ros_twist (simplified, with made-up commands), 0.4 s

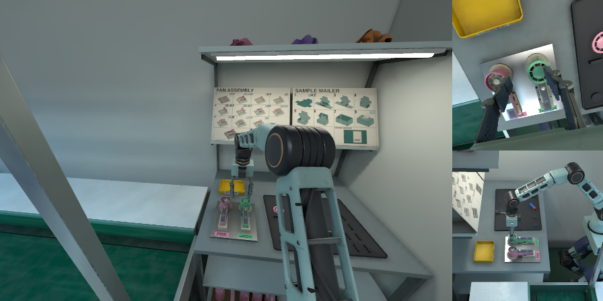R 592 43 104, 0 0 -100, -14 -99 0, 66. Camera 12 132 605, 91 -3 -42, -3 -100 0

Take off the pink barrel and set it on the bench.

twist: {linear: {x: 0.012, y: 0.158, z: -0.022}, angular: {x: 0.00, y: 0.00, z: 0.00}}
gripper: {position: 0.066}
